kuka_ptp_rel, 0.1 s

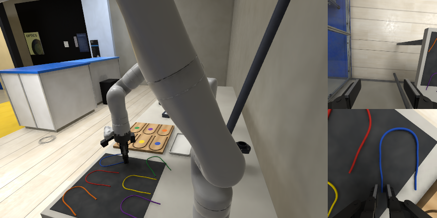R joints 64 52 32 87 -33 50 8, 432 57 27, 0 0 -100, 48 -88 0, 17. L joints -24 27 18 88 -9 67 -137, 446 606 228, 0 0 -100, 0 -100 0, 85. Camera 97 656 524, 21 -91 -36, -98 -21 -4

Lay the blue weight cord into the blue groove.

R: PTP_REL {A1 0.03, A2 -0.03, A3 0.00, A4 0.07, A5 -0.02, A6 -0.10, A7 -0.01}
R: GRIP(0.0)
